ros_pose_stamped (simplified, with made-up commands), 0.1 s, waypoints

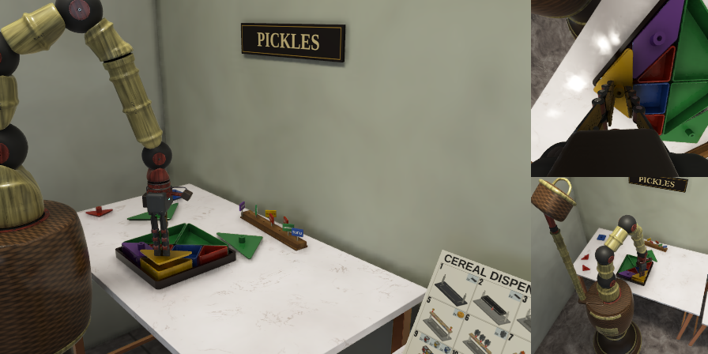R 340 -226 100, -1 1 -100, 88 48 -1, 20. Base. Camera -626 -1242 757, 79 53 -31, 56 -83 -1
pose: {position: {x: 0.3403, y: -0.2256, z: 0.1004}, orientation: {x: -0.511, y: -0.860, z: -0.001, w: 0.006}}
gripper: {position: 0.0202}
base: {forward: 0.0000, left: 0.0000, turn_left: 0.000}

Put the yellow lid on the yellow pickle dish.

pose: {position: {x: 0.3404, y: -0.2255, z: 0.0980}, orientation: {x: -0.507, y: -0.862, z: 0.001, w: 0.005}}
gripper: {position: 0.0004}
base: {forward: 0.0006, left: 0.0003, turn_left: 0.000}
